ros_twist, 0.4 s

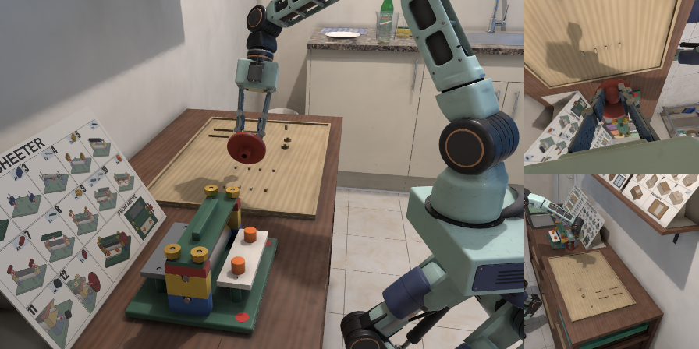R 445 -254 160, 18 44 -88, -97 24 -8, 30. Base. Camera 503 746 548, -8 -90 -44, -100 9 -1

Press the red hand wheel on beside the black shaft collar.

twist: {linear: {x: 0.070, y: 0.210, z: 0.017}, angular: {x: 0.60, y: -0.01, z: -0.05}}
gripper: {position: 0.017}
cmd_vel: {linear: {x: 0.000, y: 0.000}, angular: {z: 0.000}}
